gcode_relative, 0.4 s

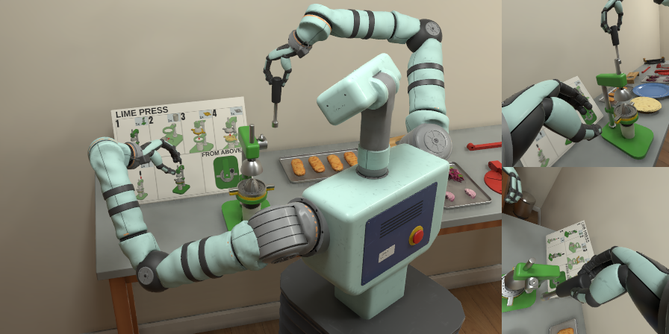R 442 -99 445, 1 1 -100, 93 37 1, 18, tips 13 25 104, 19 56 105, 4 55 105. L 461 223 299, -27 -58 -77, -61 72 -34, 27, tips 12 -19 104, 18 -59 105, 4 -59 105. Base. Camera -635 851 1103, 66 -52 -54, -62 -78 0

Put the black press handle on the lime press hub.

T1 G91 G1 X2.9 Y43.2 Z-6.7 A0.0 B-0.1 C0.2 S3.3
T2 G91 G1 X-0.1 Y0.9 Z-0.1 A0.0 B0.0 C0.0 S27.2
